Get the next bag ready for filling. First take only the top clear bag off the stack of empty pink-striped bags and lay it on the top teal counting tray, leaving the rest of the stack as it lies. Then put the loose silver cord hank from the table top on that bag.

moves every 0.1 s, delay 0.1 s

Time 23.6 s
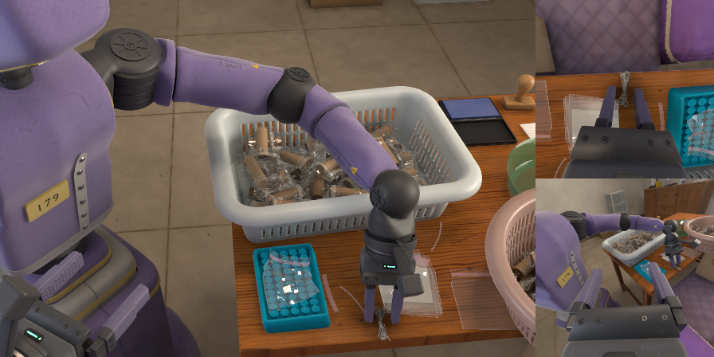C544 R461612330546507588588504454068e400646308 L538677358497590457400500506026e506626424

hold
hold
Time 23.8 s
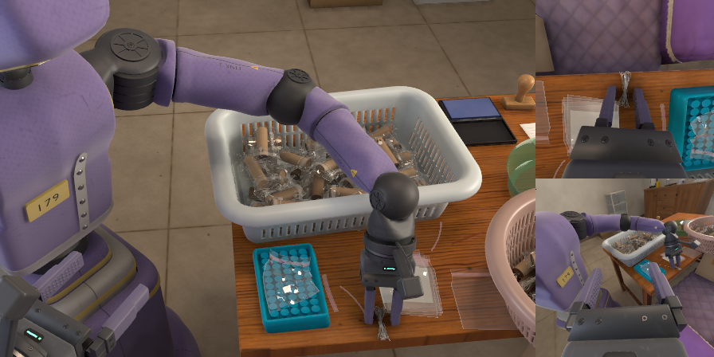C544 R461612330546507588588504454068e400646308 L538678358497590457400500506026e506627424

hold
L499499500500500500474
hold
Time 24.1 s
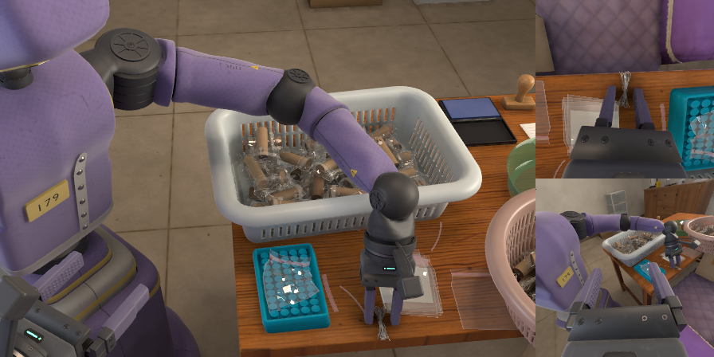C544 R461612330546507588588504454068e400646308 L538678358497590457400500506026e506627424

L498499501
L498499501
